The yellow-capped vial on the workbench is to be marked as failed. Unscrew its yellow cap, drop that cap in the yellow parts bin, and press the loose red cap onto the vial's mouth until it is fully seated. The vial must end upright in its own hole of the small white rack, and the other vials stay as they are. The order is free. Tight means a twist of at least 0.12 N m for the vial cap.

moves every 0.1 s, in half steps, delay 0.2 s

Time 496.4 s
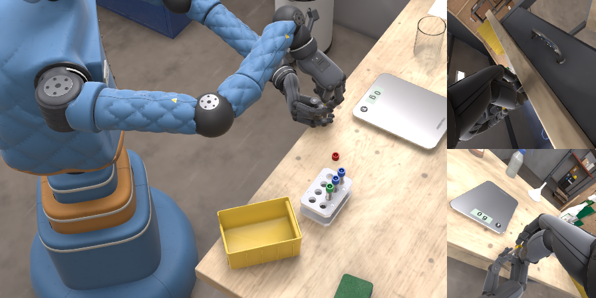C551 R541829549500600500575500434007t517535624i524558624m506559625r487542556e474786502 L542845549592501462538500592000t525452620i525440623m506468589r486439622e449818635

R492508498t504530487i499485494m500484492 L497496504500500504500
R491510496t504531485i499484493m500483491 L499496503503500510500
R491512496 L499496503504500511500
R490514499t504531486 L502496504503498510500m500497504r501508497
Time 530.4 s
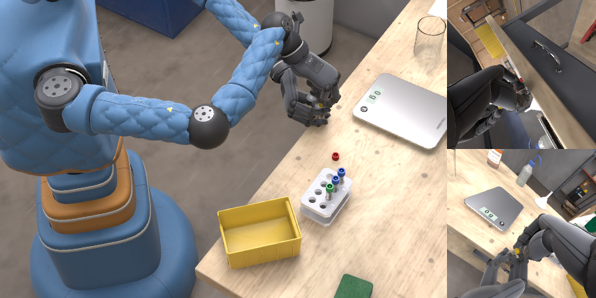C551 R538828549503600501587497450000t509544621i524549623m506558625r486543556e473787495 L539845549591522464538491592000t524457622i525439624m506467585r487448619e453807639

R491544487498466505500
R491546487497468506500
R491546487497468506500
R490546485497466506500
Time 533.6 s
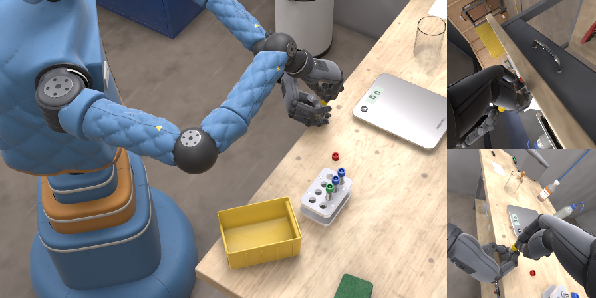C551 R537826548501600500598499522000t514548620i524552624m506554624r486544555e466786479 L540845549591523465538492592000t525455621i525439624m506468584r487451618e453807639

Ri500501500r500499503
Rt501495501i500503500m500502500r500499504
Rt501489502i501510502m500508501r500499505
Rt501483502i501514501m500514501r500500506
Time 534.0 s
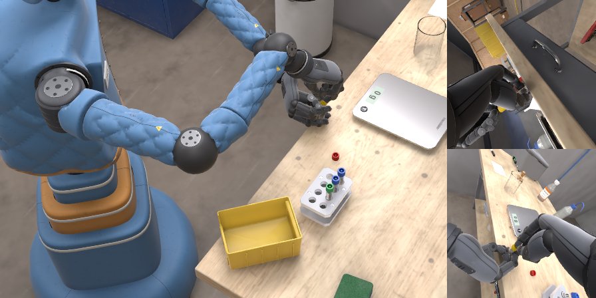C551 R537826548501600500598499522000t515541621i524554625m506556624r486543557e466786479 L540845549591523465538492592000t525455621i525439624m506468584r487451618e453807639

Rt501483501i501513500m500514500r500499505
Ri501510499r500499505
Rt500495500r500498504
Rt500499500m500501500
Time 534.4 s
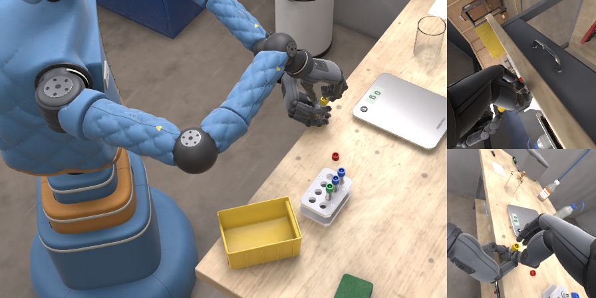C551 R537826548501600500598499522031t516523623i525569625m506571625r487541564e466786479 L540845549591523465538492592000t525455621i525439624m506468584r487451618e453807639

Rt501501501m500499500
R498498501500516500500m500499500
R499496503500542500500i500499500
R497496504500560500500
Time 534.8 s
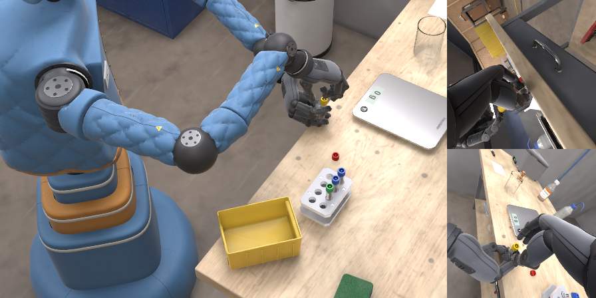C551 R537826548500600500598499520033t517522623i526572625m506571625r487540567e466786479 L540845549591523465538492592000t525456621i525439624m506468584r487451618e453807639

R497496504500564500500e521488548
R499496503500566500500
R499496503499566498500
R499498503497566499500
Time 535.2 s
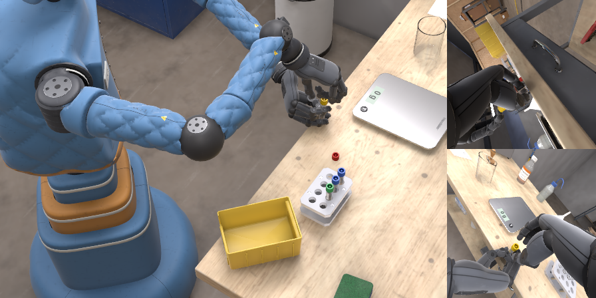C551 R538826549500600501596500471032t517523624i526571625m506571625r487540567e471784489 L540845549591523465538492592000t525456621i525439624m506468584r487451618e453807639

R498498501498566501500
R496496502500550500500e513496552
R496498502500524500500
hold
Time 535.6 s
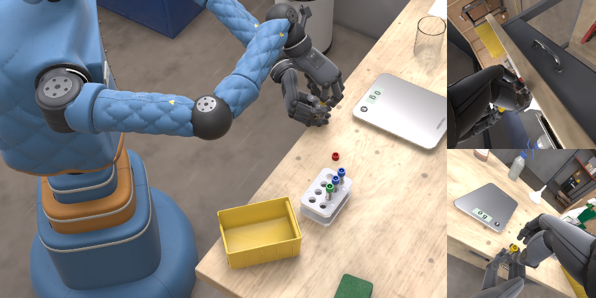C551 R538826549500600500575500434032t517523624i526571625m506571625r487540567e474784499 L540845549591523465538492592000t525455621i525439624m506468584r487451618e453807639

hold
hold
L496500502504500498500
L496500500506500494500
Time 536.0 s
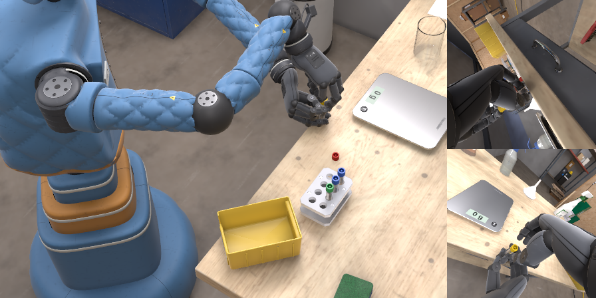C551 R538826549500600500571500429032t517523624i526571625m506571625r487540567e474783502 L540845549591523465538492592000t525456621i525439624m506468584r487451618e453807639

L496500500508500493500
L494498501508500493500
L496498500508500493500
L496498500508500493500
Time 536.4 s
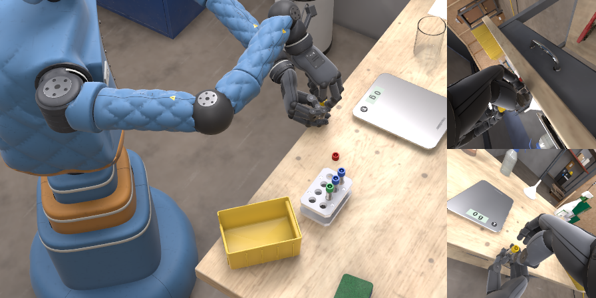C551 R538826549500600500571500430032t517523624i526571625m506571625r487540567e474783502 L540845549592521466537487592000t525455621i525439624m506468584r487451618e454806639

R496498500
hold
hold
hold
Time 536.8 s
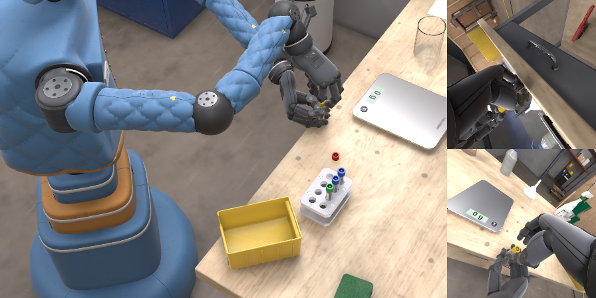C551 R537826548500600500571500430032t517523624i526571625m506571625r487540567e474783501 L539845549592519467537482591000t525455621i525439624m506468584r487451618e454805639

R497498504t500506500i499494500m500495500
R496500505
Rt500505500i499494500m500494500
Rt500505500i499494500m500494500
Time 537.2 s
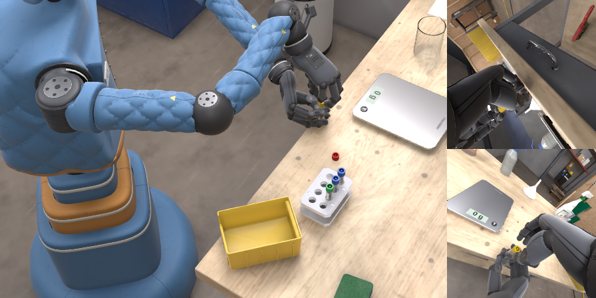C551 R537826549500600500571500430023t517527624i525566625m506567625r487540567e474783501 L539845549592519467537482591000t525455621i525439624m506468584r487451618e454805639

Rt500505500i499494500m500494500
Rt500505500i499493500m500494500
Rt500505500m500495500
Rt500504499i500497499m500498499
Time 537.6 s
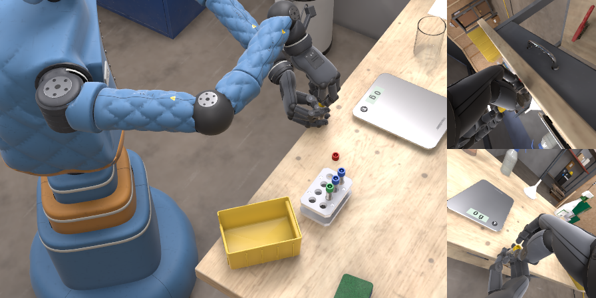C551 R537826549500600500571500430012t517532624i525560625m506561625r487540567e474783501 L539845549592519467537482591000t525455621i525439624m506468584r487451618e454805639

Rt501510497i500495498m500495498r500500498
Rt500502500i500501500m500499500r500501500
Ri500502501r500500501
Rt499497501r500500501
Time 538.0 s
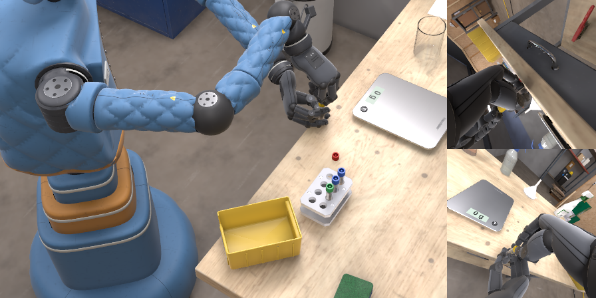C551 R537826549500600500571500430000t518540622i524555624m506555624r487540566e474783501 L539845549592519467537482591000t525455621i525439624m506468584r487451618e454805639

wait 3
R496500502
R496504502
R496508502
R498508501
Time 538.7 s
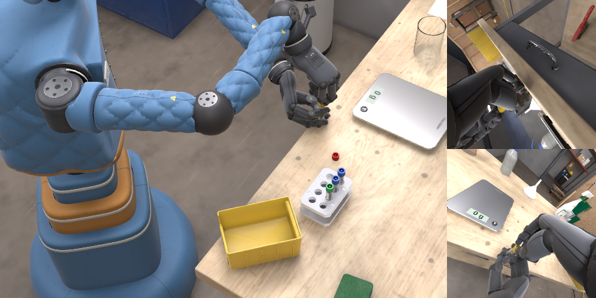C551 R537827549500600500571500430003t517537623i524557625m506556625r487540567e474784501 L539845549592519467537482591000t525455621i525439624m506468584r487451618e454805639

R496512500
R496518500
R494522501m500503502
R494526501m500504503
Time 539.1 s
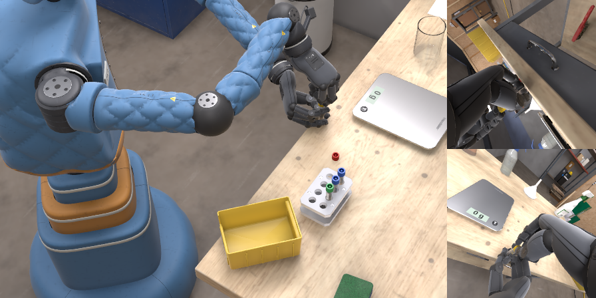C551 R537827549501600500571499429002t517537623i524557625m506554623r487540567e474784501 L539845549592519467537482591000t525456621i525439624m506468584r487451618e454805639

Rm500505504
hold
Ri500499499m500506505
Rt500501500m500507506
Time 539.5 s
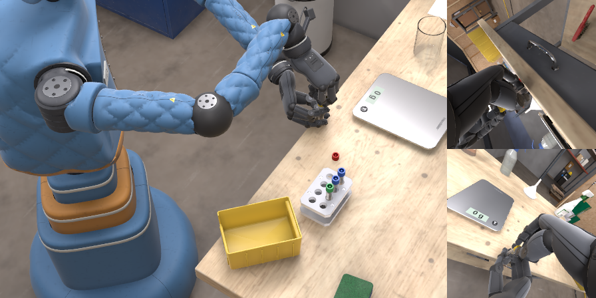C551 R537828549502600500571499429002t517537624i524557625m506553622r487540567e474785501 L539845549592519467537482591000t525456621i525439624m506468584r487451618e454806639

hold
R495516503m500508507
R493508504m500509507
R492502502t500501500m500510506
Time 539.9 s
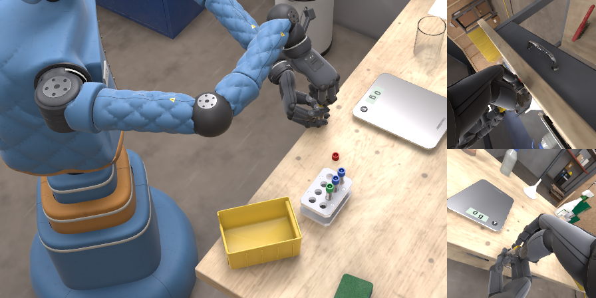C551 R537828548502600500571499429002t517537624i524556624m506553622r487540567e474785501 L539845549592519467537482591000t525456621i525439624m506468584r487451618e454806639

R494500501m500510505
R497500499
R496500497
R496500497
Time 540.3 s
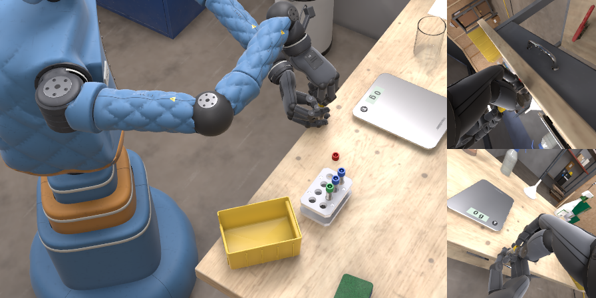C551 R537827549501600500571499430002t517538624i524556624m506556626r487540567e474784501 L539845549592519467537482591000t525456621i525439624m506468584r487451618e454805639

hold
Rm500505502 L496498502499500498500
Rm500504501
hold
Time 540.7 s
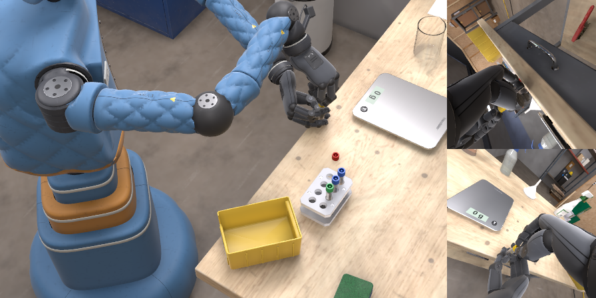C551 R537826549500600500571500430003t517538624i524556624m506559627r487540567e474784501 L539845548592519467537481591000t525455621i525439624m506468584r487451618e454805639

Rm500503501
Rm500502500
R496500502m500496498
R496502502i500501501m500495498
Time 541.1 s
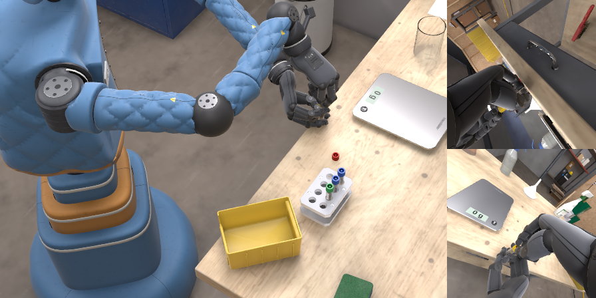C551 R537827548500600500571500430005t517538624i524556624m506562628r487540567e474784501 L539845549592519467537482591000t525455621i525439624m506468584r487451618e454805639

R496504502m500496498
R496508502
R496514502
R496520500i500503501
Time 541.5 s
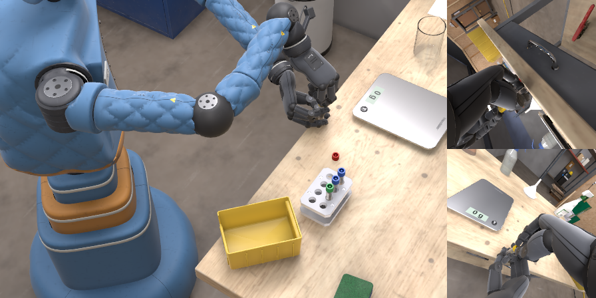C551 R537827548501600500571499429002t517538624i524555624m506558626r487540567e474784501 L539845549592519467537482591000t525455621i525439624m506468584r487451618e454806639

R494524501m500499499
R494530501i500505501
hold
Ri501506502
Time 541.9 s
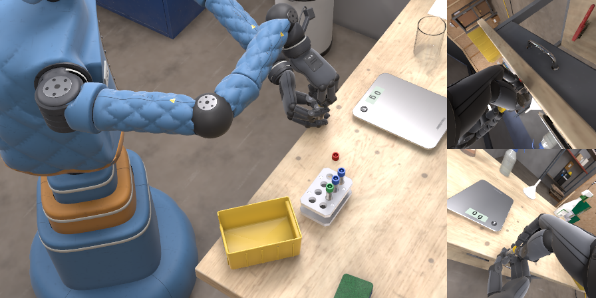C551 R537827548502600500571498429001t517538624i524553624m506556624r487540567e474785500 L539845549592519467537482591000t525455621i525439624m506468584r487451618e454806639

R492528502i501507503
Rm500500501
R492526502t500499500i501508504
R492518502
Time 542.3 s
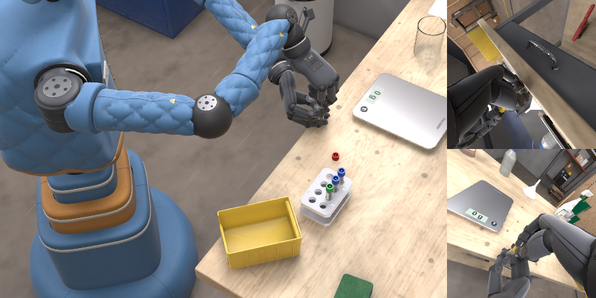C551 R537827548503600500571498429001t517538624i524554623m506556624r487540567e474785500 L539845549592519467537482591000t525455621i525439624m506468584r487451618e454806639

R492510502i501509503
R494504501i501509502m500499499
R496500500i501509502
R498498501t500501500
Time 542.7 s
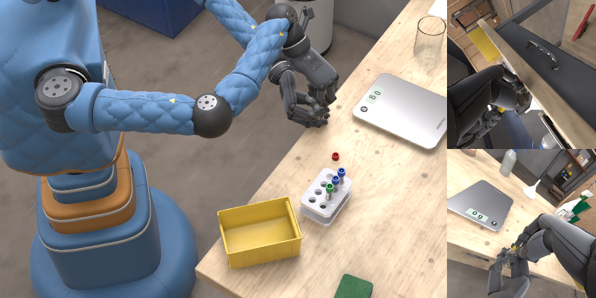C551 R537827548501600500571499429004t517537624i524555625m506558626r487540567e474785501 L539845549592519467537482591000t525455621i525439624m506468584r487451618e454806639

R499496503m500497498e502494508
R500494504i500497499e500492509
Ri499494498m500498499
hold
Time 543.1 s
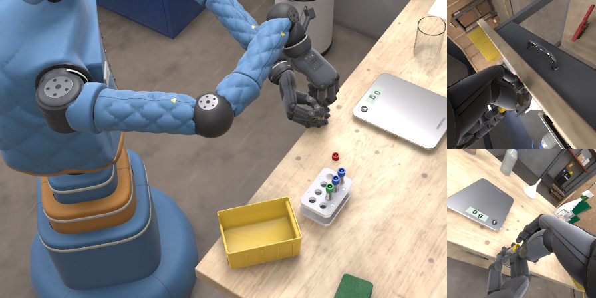C551 R537827548500600500571500430006t517537624i525563627m506557625r487540567e474784501 L539845549592519467537482591000t525455621i525439624m506468584r487451618e454805639

Ri500497499m500500501
Rm500501501
hold
Rt500498500i500501500m500502500
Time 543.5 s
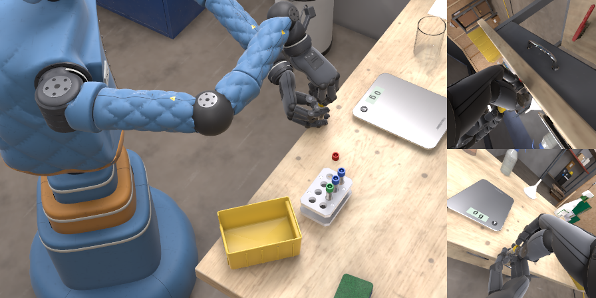C551 R537827549500600500571500430003t517537624i524557625m506556624r487540567e474783501 L539845548592519467537482591000t525455621i525439624m506468584r487451618e453805639

hold
hold
hold
hold
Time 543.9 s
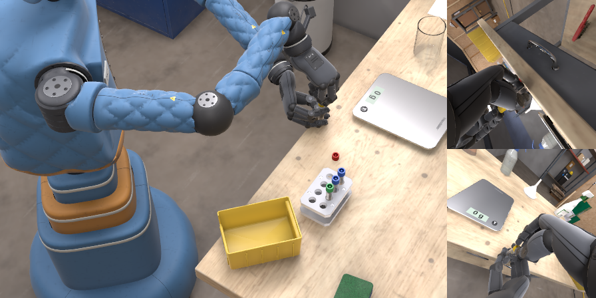C551 R537827549500600500571500430005t517536624i524557625m506557625r487540567e474783501 L539845548592519467537482591000t525455621i525439624m506468584r487451618e453805639

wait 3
R496502502
R496504502
R496506502
R496510502
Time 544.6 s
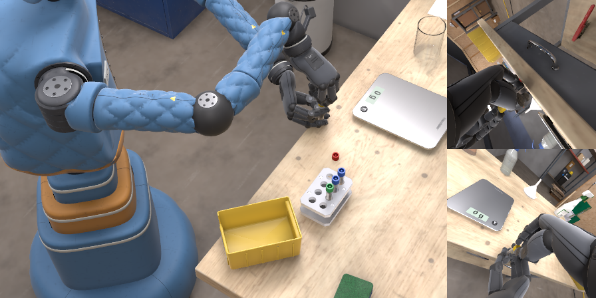C551 R537827549500600500571500430006t517536624i524558625m506557624r487540567e474784501 L539845548592519467537482591000t525455621i525439624m506468584r487451618e454805639

R496514502
R496518502m500502502
R495520503
R495522503m500504503
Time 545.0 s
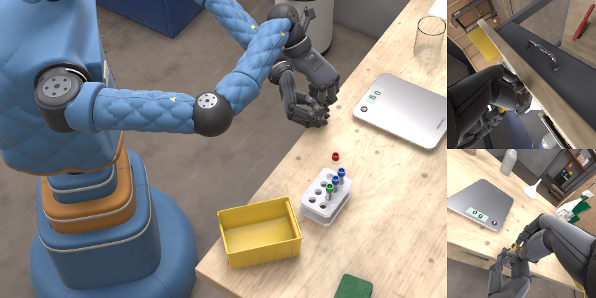C551 R537828548501600500571499429005t517535624i524558625m506556622r487540567e474784501 L539845549592519467537482591000t525455621i525439624m506468584r487451618e453806639

Rm500505504
hold
Rt501501499m500506505
Rm500506506
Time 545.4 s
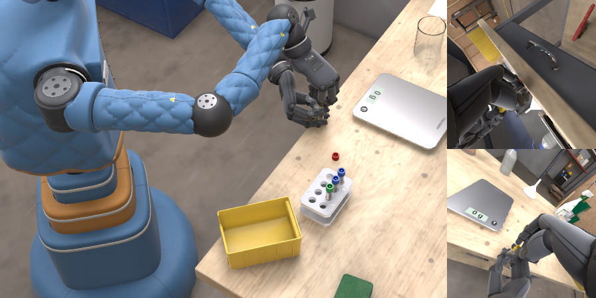C551 R537828548501600500571499429005t516535624i524558625m506555622r487540567e474784501 L539845549592518467537482591000t525455621i525439624m506468584r487451618e453806639

R493520504t501502500m500507506
R493512504m500508506
R493504504t500503500i500499500m500504503
R495500503t500506498i500497499m500500501r500500497
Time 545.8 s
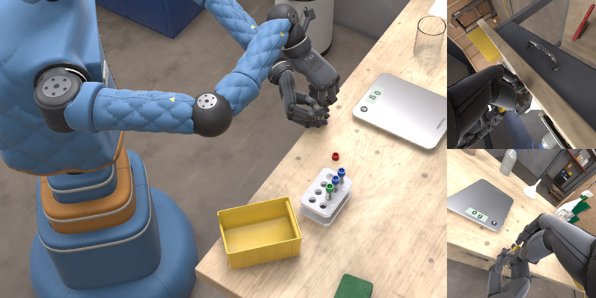C551 R537827548501600500571499429005t517535624i524558625m506555623r487540567e474784501 L539845549592519467537482591000t525455621i525439624m506468584r487451618e453806639

R496496502t500499500i500501500m500502501r500499500
R498496501r500500501
R498496501m500502501
R498496501
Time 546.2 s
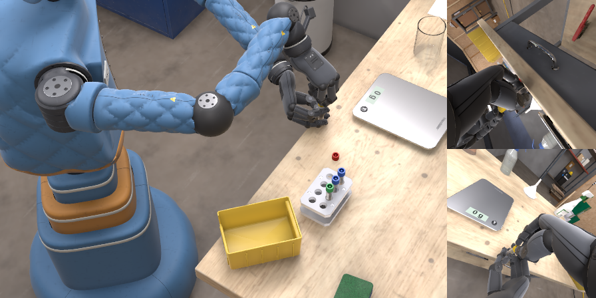C551 R537827548500600500571500430003t517538623i524557624m506557624r487540566e474784501 L539845549592519467537482591000t525455621i525439624m506468584r487451618e454806639

Rm500502501
hold
Rm500500499
Rm500499499
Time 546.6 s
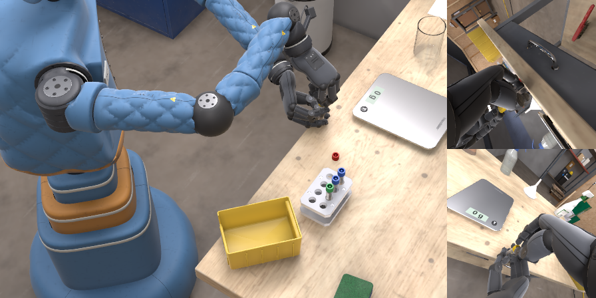C551 R537827548500600500571500430006t517536624i525558625m506559625r487540567e474784501 L539845549592519467537482591000t525455621i525439624m506468584r487451618e454805639

hold
R498498501
R498500501
R498504501
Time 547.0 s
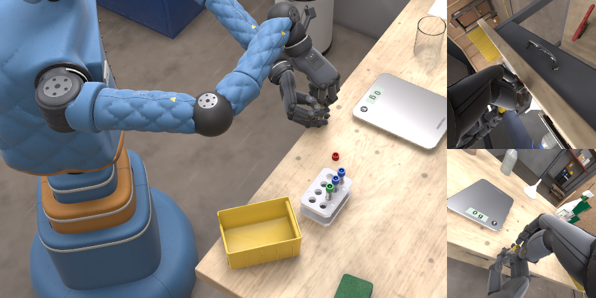C551 R537827548500600500571500430006t517536624i525558625m506558624r487540567e474784501 L539845549592519467537482591000t525455621i525439624m506468584r487451618e454805639

R496504502
R496504502
R496508500
R496512500t499500500i500499500
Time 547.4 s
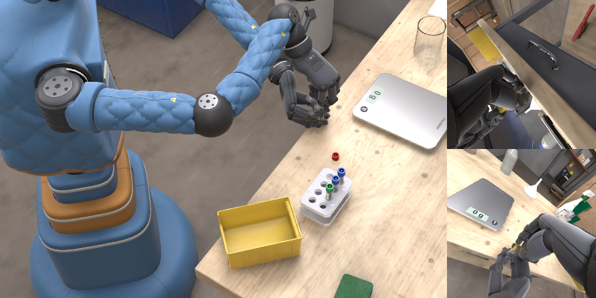C551 R537828548500600500571500430006t517536623i525559625m506558624r487540567e474785501 L539845549592519467537482591000t525455621i525439624m506468584r487451618e453805639

R496516500
R497520499t499499500
hold
hold
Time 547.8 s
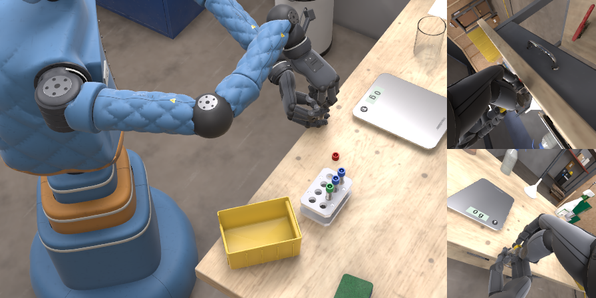C551 R537828548501600500571499430006t517536623i525559625m506558624r487540567e474785501 L539845549592519467537482591000t525455621i525439624m506468584r487451618e453806639

Rm500500501
hold
R496514500
R496500500t501506499i500496499m500497499
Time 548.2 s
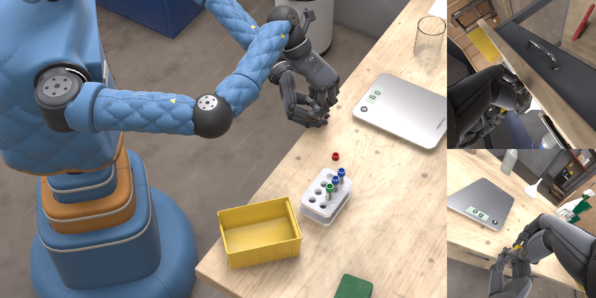C551 R537830548500600500571500430010t516533624i525559625m506559625r487540567e474786501 L539845548592519467537482591000t525455621i525439624m506468584r487451618e453806639

R496494500t502518495i499491497m500491496r500500498
R496492502t504528488i499485494m500486493r500500497
R496488502t505532485i499482492m500484491r500500497
R496486502r500500497
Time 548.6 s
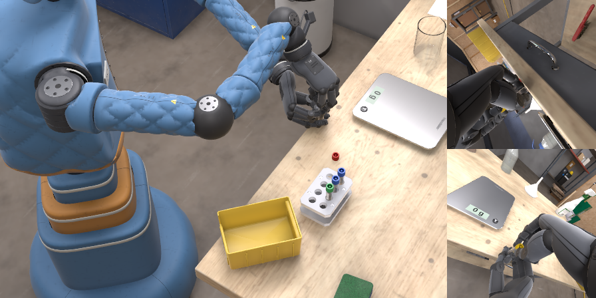C551 R537830548500600500571500430008t516534624i525559625m506558625r487540566e474786501 L539845548592519467537482591000t525455621i525439624m506468584r487451618e454805639

R497486504t504530486r500500497
R499486503r500500497
Rr500500497
hold
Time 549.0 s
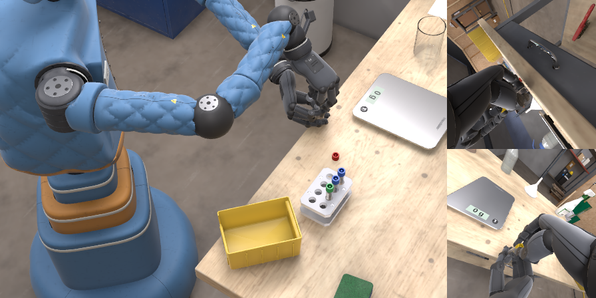C551 R537829548500600500571500430007t516535623i525559625m506558625r487540561e474785501 L539844548592519467537482591000t525455621i525439624m506468584r487451618e454805639

Rr500501497
hold
hold
Rr500501499
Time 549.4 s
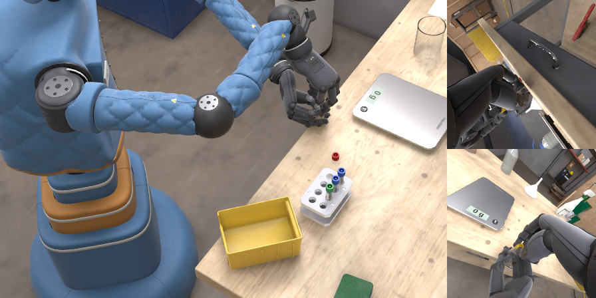C551 R537829548500600500571500430007t516536623i525559625m506558625r487541558e474785501 L539844548592519467537482591000t525455621i525439623m506468584r487451618e454805639

hold
hold
R496494502
R496498502
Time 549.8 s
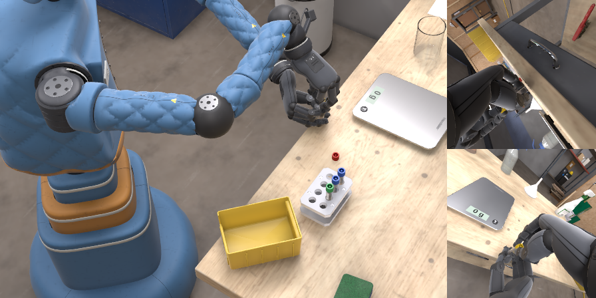C551 R537829548500600500571500430007t516535623i525559625m506558625r487542557e474785501 L539844548592519467537482591000t525455621i525439623m506468584r487451618e454805639

R496500502
R496500502 L496502502
hold
hold
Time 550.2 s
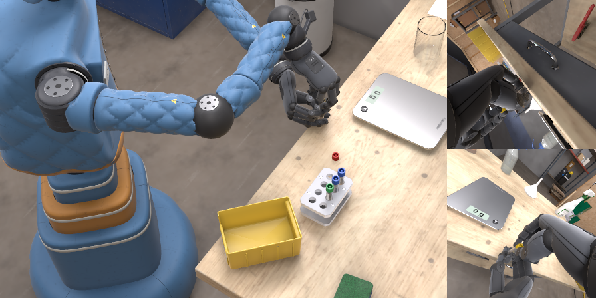C551 R537829548500600500571500430007t516535623i525558625m506558625r487542557e474786501 L539844549592519467537482591000t525455621i525439623m506468584r487451618e454805639

Rt504523491i499487495m500488494
Rt501508497i500495498m500496498
Rt500499500i500501500m500501500
Rt500499500i500501500m500501500
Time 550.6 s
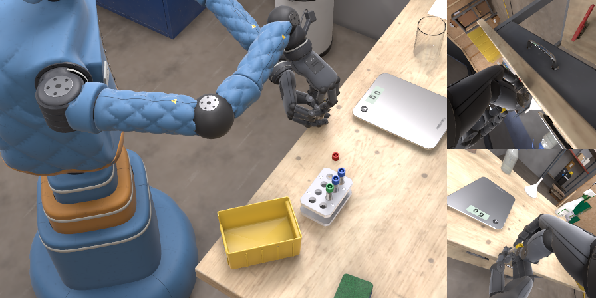C551 R537830548500600500571500430007t516535623i525559625m506558625r487542557e474786501 L539845549592519467537481591000t525455621i525439623m506468584r487451618e454805639

Rt500499500i500501500m500501500
Rt500498500i500502500m500502500
Rm500502499
Ri500502499m500502499
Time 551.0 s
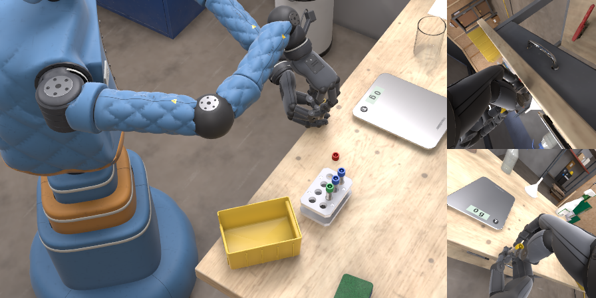C551 R537830549500600500571500430013t516532624i525562625m506561625r487542557e474786501 L539845549592519467537482591000t525455621i525439623m506468584r487451618e454805639

R497496499
Ri500501500
R496496502i500499500r500499503
R496494502t501500500m500499500r500499505
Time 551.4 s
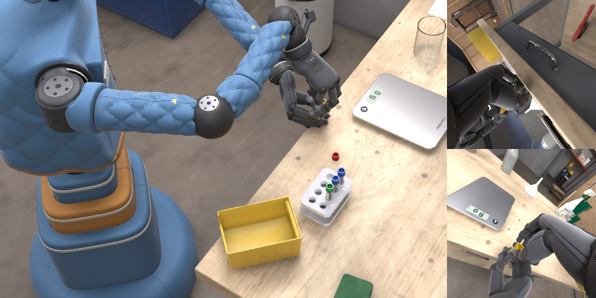C551 R537829548500600500571500430016t516531624i525563624m506563624r487542557e474786501 L539845549592519467537482591000t525455621i525439623m506468584r487451618e453805639

R496490502r500499505
R496486502r500499505
R496486502r500499504
R498490501
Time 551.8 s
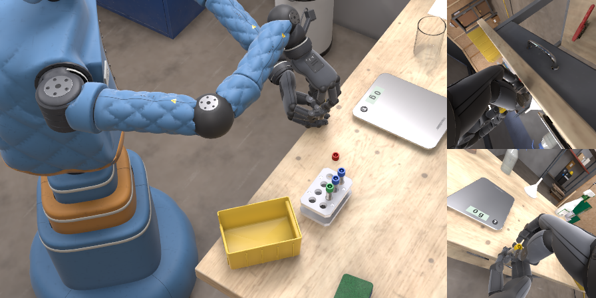C551 R537828548500600500571500430015t517531624i525563624m506562624r487541563e474785501 L539845548592519467537482591000t525455621i525439623m506468584r487451618e454805639

Rr500500502
hold
hold
Rt500504500i500496500m500496500
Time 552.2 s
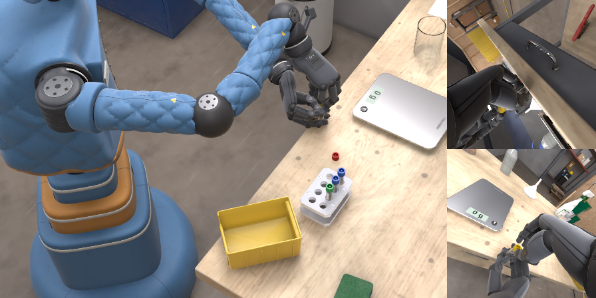C551 R537827548500600500571500430015t517531624i525562624m506562624r487540566e474785501 L539845549592519467537482591000t525455621i525439623m506468584r487451618e453805639

R496496502
Rt500502500i500498500m500499500
Rt501506498i500498499m500497499
Rt500501500i500499500m500499500
Rt500504499i500499500m500498499
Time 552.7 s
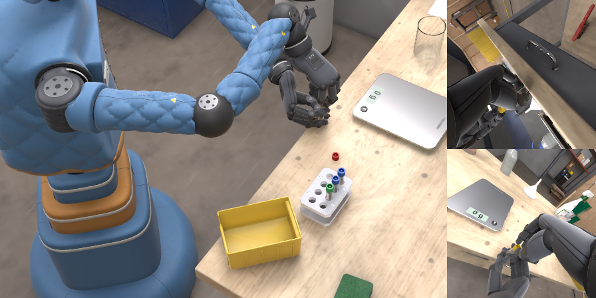C551 R537827548500600500571500430008t517535624i525559624m506559624r487540566e474785501 L539845549592519467537482591000t525455621i525439623m506468584r487451618e453805639

Rt501508498i500497499m500496498r500500497
Rt501512496i500494498m500494497
Rt501508497i500496498m500496498r500500497
Rt499492502i500502501m500503502r500500503
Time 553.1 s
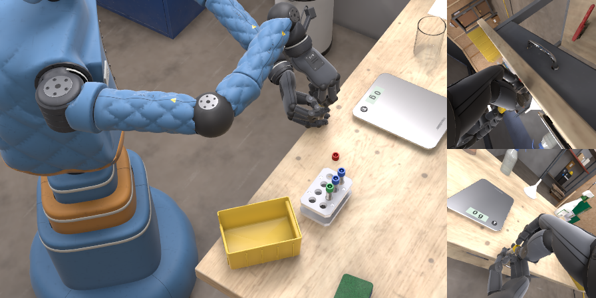C551 R537827548500600500571500430001t517540622i524557624m506557624r487540565e474785501 L539845549592519467537482591000t525455621i525439623m506468584r487451618e453805639

hold
hold
hold
hold
